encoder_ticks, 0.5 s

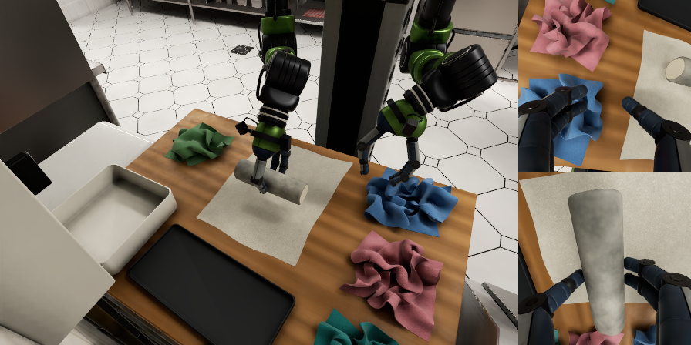R joints -30 12 102 -22 -75 -150, 554 3 78, 8 0 -100, -100 2 -8, 45, tips 0 -32 145, 12 31 146, -12 31 146. L joints 17 -13 130 51 -93 85, 464 220 113, 50 -5 -86, 12 -98 13, 44, tips 0 31 145, 12 -30 146, -12 -30 146. Torso joints 686. Base. Camera 960 251 600, -57 -39 -72, -50 87 -7
1702,2188,3209,1794,1193,337,45,0,-32,145,12,31,146,-12,31,146,2242,1897,3533,2630,993,3014,44,0,31,145,12,-30,146,-12,-30,146,686,0,0,2048

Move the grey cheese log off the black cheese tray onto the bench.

1646,2084,3282,1769,1186,392,31,0,-17,141,12,18,143,-12,18,143,2242,1898,3532,2630,993,3014,44,0,31,145,12,-30,146,-12,-30,146,686,0,0,2048
